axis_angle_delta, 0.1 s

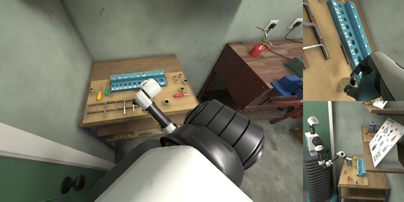R 389 -345 91, -2 -35 -94, 99 -11 2, 8, tips 15 31 124, 15 64 125, 7 44 65, -9 40 58, -21 40 53. Base. Head -43 55. Camera 43 -53 659, 42 -38 -82, -68 -74 0

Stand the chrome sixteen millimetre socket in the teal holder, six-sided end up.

position: 4.5 0.0 0.8; rotation: -0.41 -0.05 0.91 9.3; gripper: 0.0; thumb: 0.1 1.0 -0.3; index: 0.2 -1.0 -0.3; middle: 0.0 0.0 -0.2; ring: 0.0 0.0 -0.1; little: 0.0 0.0 -0.1
base: 0.0 0.0 0.0
head: 0.1 -0.1
